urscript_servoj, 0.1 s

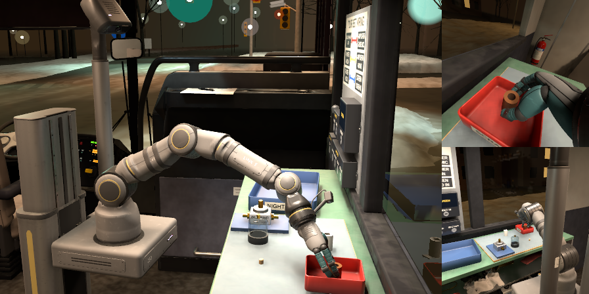R joints -7 51 -25 65 -22 33 105, 691 -161 912, 52 6 -86, 12 -99 0, 39, tips 13 13 105, 18 65 106, 4 65 106. Torso joints 488. Base. Camera 714 -1182 1424, -27 94 -22, 96 27 0
servoj([-0.1193, 0.8826, -0.4417, 1.1406, -0.3919, 0.5813, 1.8405])
rq_move(131)
set_thumb([0.013, 0.013, 0.105])
set_index([0.018, 0.065, 0.106])
set_middle([0.004, 0.065, 0.106])
set_torso([0.488])
set_base([0.000, 0.000, 0.0000])

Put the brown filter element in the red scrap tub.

servoj([-0.1403, 0.7825, -0.4345, 1.1767, -0.3928, 0.6304, 1.7914])
rq_move(98)
set_thumb([0.013, 0.006, 0.105])
set_index([0.018, 0.071, 0.106])
set_middle([0.004, 0.073, 0.106])
set_base([0.000, 0.000, 0.0002])
